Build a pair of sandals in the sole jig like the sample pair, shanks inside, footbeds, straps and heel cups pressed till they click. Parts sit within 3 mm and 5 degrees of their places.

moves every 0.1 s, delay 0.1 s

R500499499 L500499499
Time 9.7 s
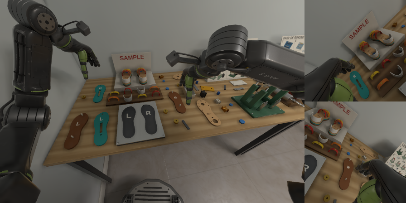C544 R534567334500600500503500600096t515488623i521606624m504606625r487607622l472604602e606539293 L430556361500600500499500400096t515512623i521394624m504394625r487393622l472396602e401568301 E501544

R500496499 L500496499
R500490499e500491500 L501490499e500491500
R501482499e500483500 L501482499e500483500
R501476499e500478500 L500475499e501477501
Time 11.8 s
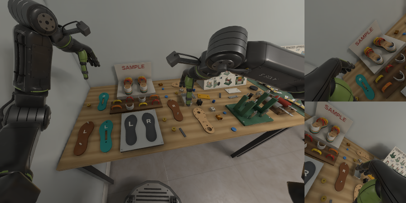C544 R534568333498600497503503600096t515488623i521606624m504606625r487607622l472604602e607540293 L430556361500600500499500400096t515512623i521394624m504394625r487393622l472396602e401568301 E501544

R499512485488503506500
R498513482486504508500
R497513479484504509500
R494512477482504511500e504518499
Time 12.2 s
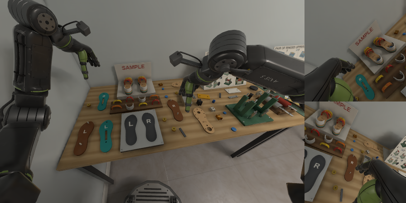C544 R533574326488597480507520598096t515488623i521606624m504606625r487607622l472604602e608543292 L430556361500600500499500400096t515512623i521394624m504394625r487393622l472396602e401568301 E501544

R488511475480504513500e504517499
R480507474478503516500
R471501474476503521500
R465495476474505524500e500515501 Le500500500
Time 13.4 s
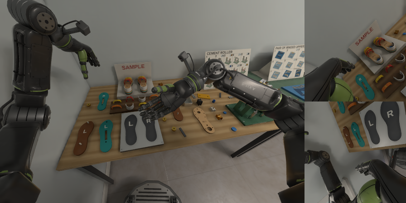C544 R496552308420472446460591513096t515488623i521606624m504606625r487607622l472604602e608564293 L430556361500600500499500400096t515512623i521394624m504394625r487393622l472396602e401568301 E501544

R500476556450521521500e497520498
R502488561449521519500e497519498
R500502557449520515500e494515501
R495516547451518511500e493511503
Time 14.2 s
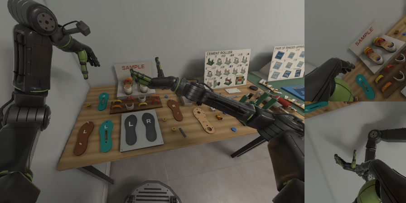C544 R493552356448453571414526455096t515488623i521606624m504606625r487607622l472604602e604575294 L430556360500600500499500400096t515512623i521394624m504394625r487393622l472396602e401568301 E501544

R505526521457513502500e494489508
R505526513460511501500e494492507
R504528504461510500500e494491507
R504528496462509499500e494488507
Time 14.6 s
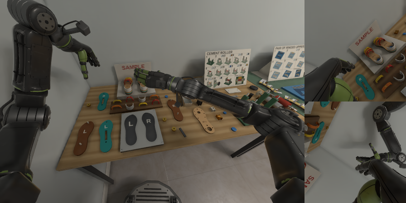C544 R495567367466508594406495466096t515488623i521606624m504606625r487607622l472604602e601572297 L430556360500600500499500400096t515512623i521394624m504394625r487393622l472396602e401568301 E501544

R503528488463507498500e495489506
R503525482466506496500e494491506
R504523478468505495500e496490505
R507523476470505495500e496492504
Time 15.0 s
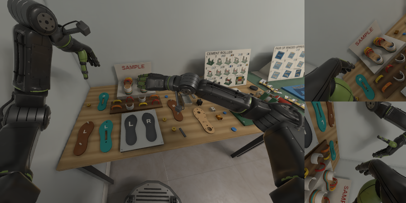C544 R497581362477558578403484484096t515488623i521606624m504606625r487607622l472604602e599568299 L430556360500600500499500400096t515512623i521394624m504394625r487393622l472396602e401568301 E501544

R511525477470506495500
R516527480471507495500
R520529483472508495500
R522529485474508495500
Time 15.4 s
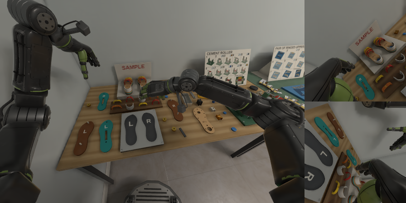C544 R502594352488588546401487500096t515488623i521606624m504606625r487607622l472604602e599566300 L430556360500600500499500400096t515512623i521394624m504394625r487393622l472396602e401568301 E501544

R521525486477508496500
R518520487481507497500
R515515489484505497500
R510510491488504498500
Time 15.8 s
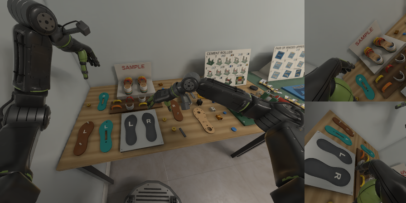C544 R511606344497599513401495514096t515488623i521606624m504606625r487607622l472604602e600568299 L430556360500600500499500400096t515512623i521394624m504394625r487393622l472396602e401568301 E501544

R506506493492503498500
R504503496496501499500
hold
hold
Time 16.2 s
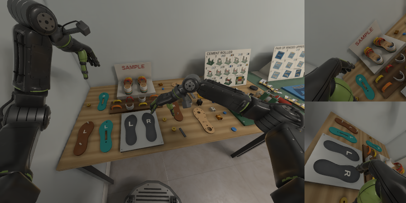C544 R514610341500600500402500519096t515488623i521606624m504606625r487607622l472604602e601569298 L430556360500600500499500400096t515512623i521394624m504394625r487393622l472396602e401568301 E501544

hold
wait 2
R500498498
hold
R501498499
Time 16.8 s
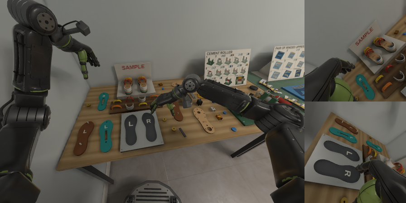C544 R514609341500600500402500519096t515488623i521606624m504606625r487607622l472604602e601569298 L430556360500600500499500400096t515512623i521394624m504394625r487393622l472396602e401568301 E501544

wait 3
Ri499500500m500490500r500497501
Ri497500500m500466493r500476499l501488505
Ri495500500m501445471r501442481l505457504
Ri495500500m502451457r502440455l507437481
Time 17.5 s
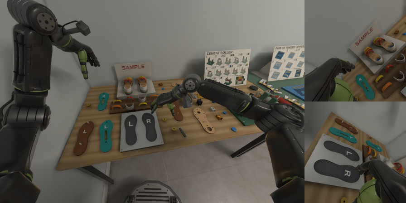C544 R514609341500600500402500519096t515488623i520606624m504593625r487600623l472602604e601569298 L430556360500600500499500400096t515512623i521394624m504394625r487393622l472396602e401568301 E501544

Rm502473461r502461451l505450456
Rm501492479r501488467l503477458
Rm500498493r501499488
Rm500499495r501500497
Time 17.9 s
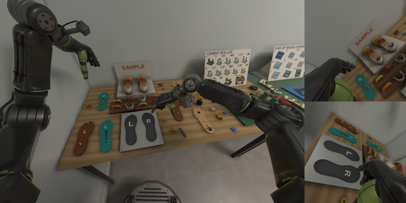C544 R514609341500600500402500519072t515488623i515605624m506544579r489539573l478538569e601569298 L430556360500600500499500400096t515512623i521394624m504394625r487393622l472396602e401568301 E501544

Rr501500498l501500498
Rr500500498l501500498
Rr500500498
Rr500500498l500500498
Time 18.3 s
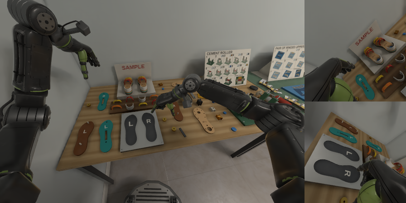C544 R514609341500600500402500519072t515488623i515605624m506543575r490539568l480538562e601569298 L430556360500600500499500400096t515512623i521394624m504394625r487393622l472396602e401568301 E501544

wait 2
Rr500501499l500501499
hold
R512506496500497500500 L509498500500503500500e500495501
R528516491500492500500t500502501i500496501 L521496502500507500500e500489502
R540522488500489500500t500512502i500483499 L535501503501511500500e500488502
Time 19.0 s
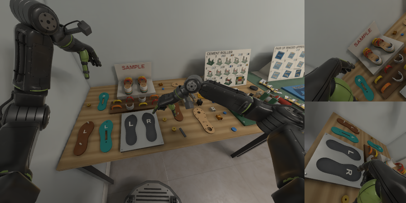C544 R518611340500600500401500515071t515488623i515605624m506543575r491540566l479539560e602569297 L433556361501600500495500400096t515512623i521394624m504394625r487393622l472396602e401567301 E501544

R544524487500488500500t500512501i500483497 L545510504501515500500e501491502
R531517490500491500500t500513501i500486492 L549515505500516500500e510497507
R512506496i500494492 L548516506500516500500e518504511
Ri500496493 L548517506500517499500
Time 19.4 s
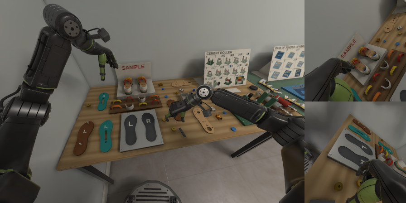C544 R532620336500600500400500501047t515502627i515585619m506543575r491540566l479539560e611573288 L452561364500600500474500403096t515512623i521394624m504394625r487393622l472396602e402563303 E501544

Rt500500497i500497495 L548517506500517499500
Rt500504493 L549516505501516500500
Rt500506491 L548515505501516500500
L548516505500517500500
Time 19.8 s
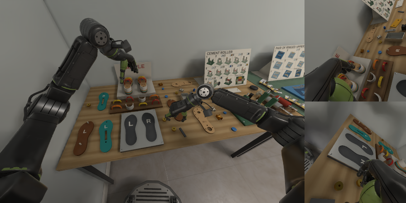C544 R532620336500600500400500501041t516507621i515581613m506543575r491540566l479539560e611573288 L473568367500600500450500413096t515512623i521394624m504394625r487393622l472396602e413566308 E501544

Rt500504492 L547516505500516499500
Rt500503501i500496499m500500499r500500499l500500499 L533511503501511499500
Rt500498502i500500499 L513503500
Rt500500497i500501500 L500499499
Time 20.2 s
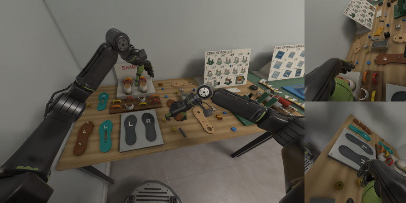C544 R532620336500600500400500501035t515512615i515579612m506543574r491540566l479539560e610573288 L490574369500600500434500425096t515512623i521394624m504394625r487393622l472396602e425569312 E501544

L498499499500500500500
Rm500500501 L498499499
Rl500500501
B503496503
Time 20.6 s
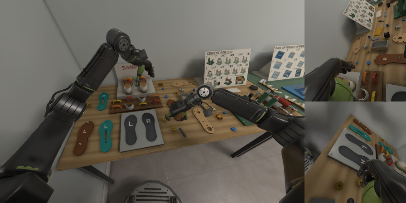C544 R532620336500600500400500501036t516512611i515581612m506543574r491540566l479539559e611573288 L490574369500600500434500425096t515512623i521394624m504394625r487393622l472396602e425569312 E501544

B511487511
R501500500 L501499500 B521476520
B530466528
B536460533
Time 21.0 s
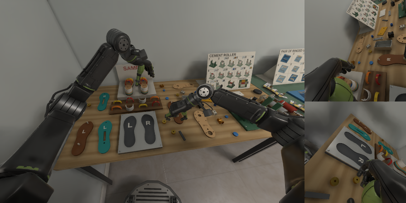C544 R533619337501600501400501501036t515512611i515581612m506543575r491540566l479539560e611573287 L490574370500600500434501425096t515512623i521394624m504394625r487393622l472396602e426569313 E501544

B539457536
B538458535
B533463532
B527470526
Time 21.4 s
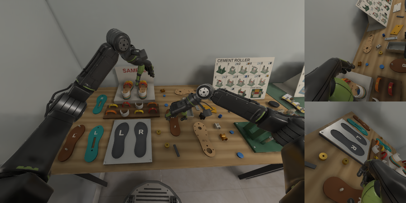C544 R532620336500600500400500501036t515512611i515581612m506543575r491540566l479539560e608573284 L490574369500600500434500425096t515512623i521394624m504394625r487393622l472396602e423568311 E501544

B518479518
B509490509
hold
hold
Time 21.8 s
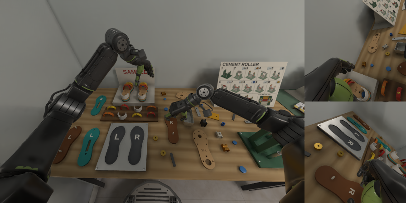C544 R531620335500600500400500501036t515512611i515581612m506543575r491540566l479539560e609573287 L489574368500600500434500425096t515512623i521394624m504394625r487393622l472396602e423569311 E501544

hold
hold
hold
hold
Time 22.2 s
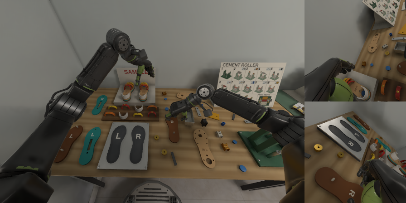C544 R533620336500600500400500501036t515512611i515581612m506543575r491540566l479539560e611573288 L490574369500600500434500425096t515512623i521394624m504394625r487393622l472396602e425569313 E501544

hold
hold
hold
R497512497
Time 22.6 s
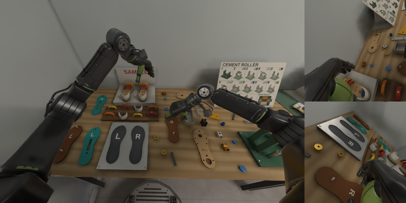C544 R532620336500600500400500501036t515512611i515581612m506543575r491540566l479539560e611573288 L490574369500600500434500425096t515512623i521394624m504394625r487393622l472396602e425568312 E501544

R496526495
R497531495
R498527497
R499521498
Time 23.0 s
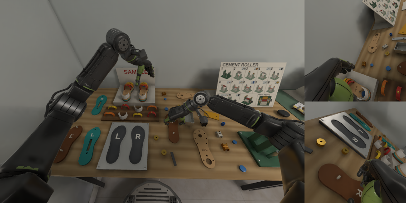C544 R531631335500600500400500501036t515512611i515581612m506543575r491540566l479539560e610577287 L490574369500600500434500425096t515512623i521394624m504394625r487393622l472396602e425568312 E501544

R499513499
hold
hold
R500499499t501506495i501495495
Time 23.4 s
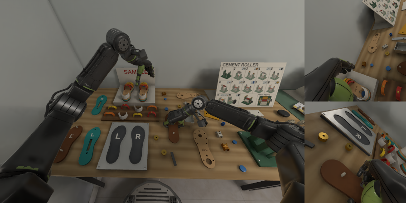C544 R531636335500600500400500501036t515512611i515582612m506543575r491540566l479539560e609580287 L490574369500600500434500425096t515512623i521394624m504394625r487393622l472396602e425568312 E501544

hold
Rt500503498i500501500
Rt499502502i500495501m500500499l500500499
Ri500494501m500500497r499501498l500500498
R499498500t499503499i501493497l500500497
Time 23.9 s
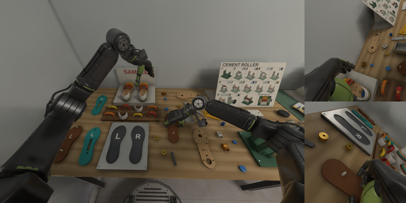C544 R531636335500600500400500501031t516515608i515581610m506543575r491540566l479539560e609580286 L490574369500600500434500425096t515512623i521394624m504394625r487393622l472396602e425568312 E501544

R500498500m500500497r500500498
R500497500t500505498
R499493499r500500499
R498483498t500507499i501494499m500500499l501501499
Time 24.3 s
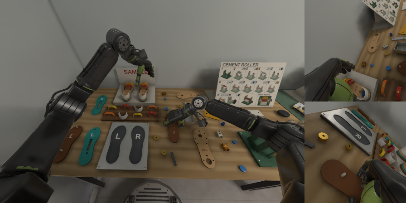C544 R531635335500600500400500501032t516514609i516579609m506543571r490540563l478539557e609580286 L490574369500600500434500425096t515512623i521394624m504394625r487393622l472396602e425568312 E501544

R495474497
R483470491t500508498i501492498m500500499r500500499e498486508
R469473484
R459484479t500509498i501491497m500500499r500501498l500500499
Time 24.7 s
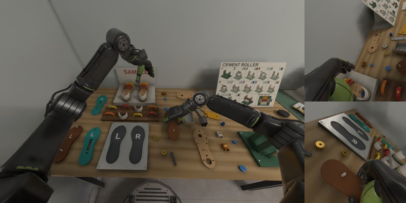C544 R528626333500600500400500501032t516514609i516579609m506543570r490541563l479540556e609576288 L490574369500600500434500425096t515512623i521394624m504394625r487393622l472396602e425568312 E501544

R454494476
R454498476t500511498i501489497m500500498l500500499
R453499476
R454499476t501512498i502488497r500500499l500500499
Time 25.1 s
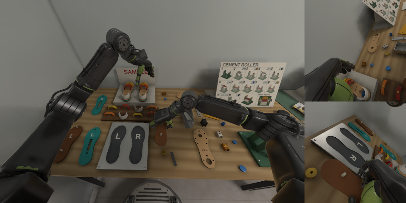C544 R509622324501600500400501501032t516514609i516579609m506543569r490542561l479540555e601576295 L490574369500600500434500425096t515512623i521394624m504394625r487393622l472396602e425568312 E501544

R454499476t501513497
R455499477t501514497i502487496m500501499r500500499
R458501478e465503515
R473506486t500515496i501485495r500501499l501501499
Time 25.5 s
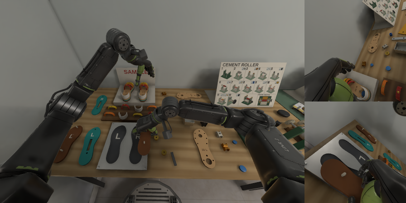C544 R489622314501600500400501501032t516515609i516579609m506544567r490541560l478540554e587579303 L490574369500600500434500425096t515512623i521394624m504394625r487393622l472396602e426568312 E501544

R487510493
R497508497t500517496i502484495m500500499r500501499
hold
R501499499t500518495i503483494m500500498r500500499l500500499
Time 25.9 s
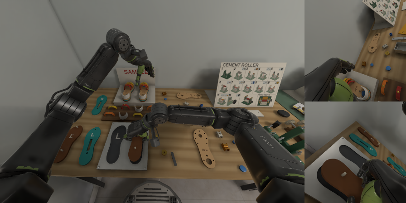C544 R481626310501600500400501501032t516515609i516579609m506544567r490542559l479541554e580581305 L490574369500600500434500425096t515512623i521394624m504394625r487393622l472396602e426569312 E501544

hold
R500500499t501519495i503481494r499500498l500500499
R499507498501500499500
R499514497502499498500t501521494i503480493m500500499
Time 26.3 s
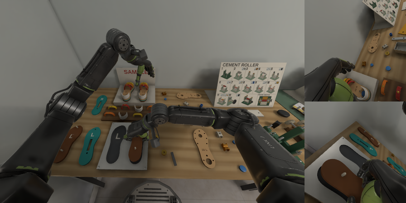C544 R481626310500600500400500501032t516515609i516579609m506544565r490542558l479541553e580581305 L490574369500600500434500425096t515512623i521394624m504394625r487393622l472396602e426569312 E501544

R500512497
R500507499
R500503500501499500500t500522493i503479492m500501499r500501499l500501499
R500501499
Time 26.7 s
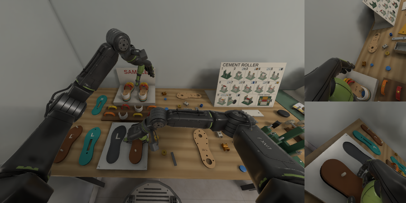C544 R481631309502600501400502500032t516515609i516579609m506544564r490542557l478541552e579583305 L490574369500600500434500425096t515512623i521394624m504394625r487393622l472396602e426569312 E501544

R501501499500501500500
R501500499500502500500
R501501499
R500501499500500499500t500517495i502483495
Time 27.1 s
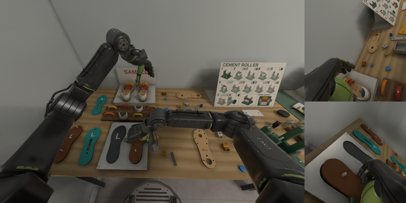C544 R481632309502600502400502500032t516515609i515579609m506545563r490543556l478542551e579584305 L490574369500600500434500425096t515512623i521394624m504394625r487393622l472396602e426569312 E501544

R500501499500499499500t500506499i501494499
R501500499t500499502i500501502
R501496499t499498505i499503506
R501492499t499497506i500504506
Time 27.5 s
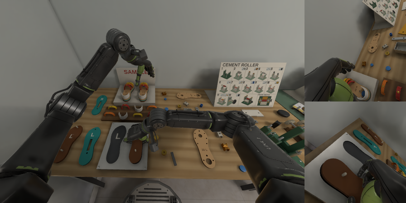C544 R481632309502600502400502500032t516515610i516579609m506545563r490543556l478542551e579584305 L490574369500600500434500425096t515512623i521394624m504394625r487393622l472396602e426569312 E501544

R500487499t500497503i500504504m500499503r500499502l500499502
R500486499t500498501i500502502m500498507r500498504l500499503
R500491499t500498500m500498507r501497504l501498505
Rm500499507r500499505l501499503
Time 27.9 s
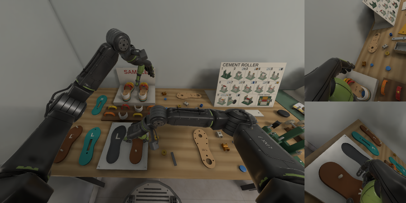C544 R481628309503600502400503500037t516512615i515584616m506544566r490542558l478541553e579581306 L490574369500600500434500425096t515512623i521394624m504394625r487393622l472396602e426569312 E501544

Rr500500504l501498503
R500499499m500500503r500500504l501499503
Rr500500502
Rr500500502l500500502 Li499500500m500507500r500502500
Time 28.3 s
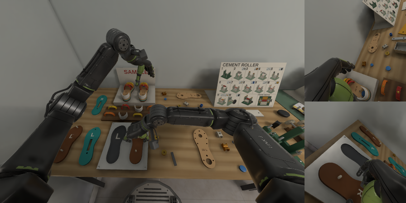C544 R481627309503600502400503500038t516510615i515584616m506543573r490540564l479539557e579581306 L490574369500600500434500425096t515512623i521394624m504394625r487393622l472396602e426569312 E501544

Li497500500m500533494r500520501l501508504
Li495500500m501556473r501552487l503537506
Li495500500m502551457r502563458l507561486
Lm502528460r502543447l506554460
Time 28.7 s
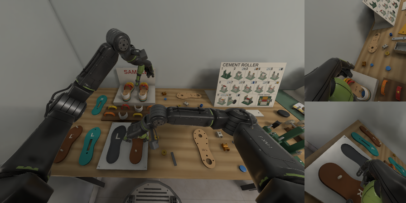C544 R481627309503600502400503500038t516510615i515584616m506543574r490540566l478539559e579581306 L490574369500600500434500425086t515512623i518395624m504428618r488417621l473408608e426569312 E501544

Lm501508478r502515460l505527455
Lm501503492r501501486l501504473
Lm500501495r500500498l500500491
Lm500500496r500500498
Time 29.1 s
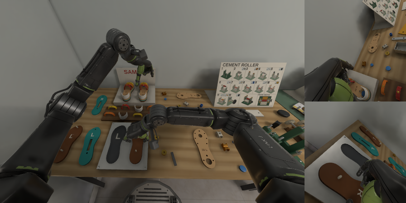C544 R481627309503600502400503500038t516510615i515584616m506543574r490540566l478539559e579581306 L490574369500600500434500425072t515512623i515395624m506456579r490460569l479461565e426569312 E501544

Ll500500498
hold
Lr500500498l500500498
Ll500500498
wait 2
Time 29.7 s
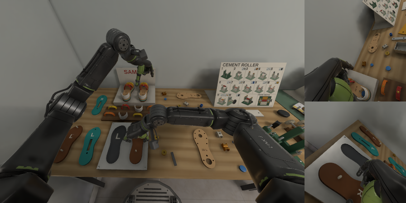C544 R481627309503600502400503500038t516510615i515584616m506543574r490540566l478539559e579581306 L490574369500600500434500425072t515512623i515395624m506456575r490460566l478461560e426569312 E501544

R506481499 L490504500500492500500
R514465500500501500500 L480510502500485500500
R528467501500502500500 L476512502500482500500
R542478501499502500500 L476512502500482500500t500495502i500510502
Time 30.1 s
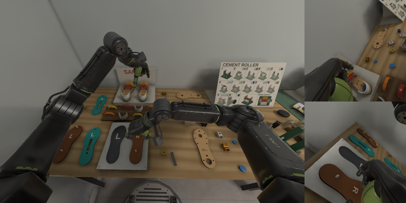C544 R485618310502600502400502501038t516510615i515584616m506543574r490540566l478539559e582577306 L484577370500600500446500416072t515512623i515395624m506456575r490460566l478461560e423570311 E501544

R551487502499503501500e547488478 L477512502500481500500t500488501i500517498
R553493502500503501500 L478512502500482500500t500489501i500516497
R553495503500503500500 L477511502500482500500t500489499i500513489
R553496503499503500500 L475512503500482501500t500490494i500505493
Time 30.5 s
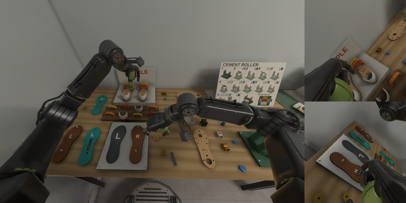C544 R507613311501600502400501505038t516510615i515584616m506543574r490540566l478539559e601572297 L474583371500600500472500404052t515501624i515412622m506456575r490460566l478461560e416574308 E501544

R551497502499503500500 L476512502500482501500t500488487i500504492
R552497502499503500500 L476512502500482500500t500489494i500503500m500500499
R552496502499502500500 L476512503500482500500t501481499i502517494m500500497r500499498l501499498
R552496502499502500500 L476512503500482500500t500501499i500501498m500501500r500499500l501500500
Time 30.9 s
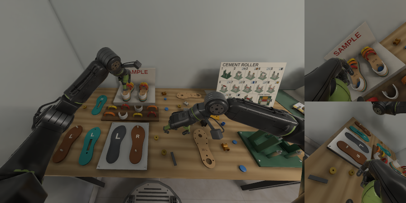C544 R530611312500600501400500510038t516510615i515584616m506543574r490540566l478539559e619569280 L463588373500600500499500400034t515487616i515419615m506456574r490460566l478461560e412577305 E501544

R552496503499503499500 L476512502500482500500t500499497i500501500m500500501
R552496503500503499500 L476511502500482501500t500490493i501507496m500500498r500500499l500500499
R552496503500503500500 L475512503500482501500t500502498i500499499m500499500r500500501l499500500
R552496503499503500500 L475512503500481500500t500495500i501506497m500500498r500500498l500500498
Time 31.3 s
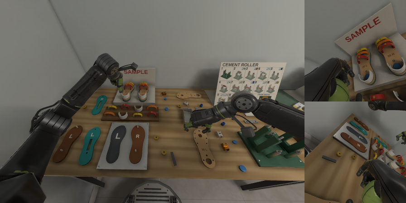C544 R554610314501600501401500514039t516510615i515584616m506543574r490540566l478539559e629564262 L452594374500600500527500404019t515477613i516429611m506456573r490460565l479461559e410580303 E501544

R552496503499503500500 L476512502501482500500t500511499i499489502m500500502r500500501l500500501
R548496502500503500500 L476512502500482500500i499492501e496502497
R529497501500502500500 L475512503500482500500
R509498500 L475512503500482501500
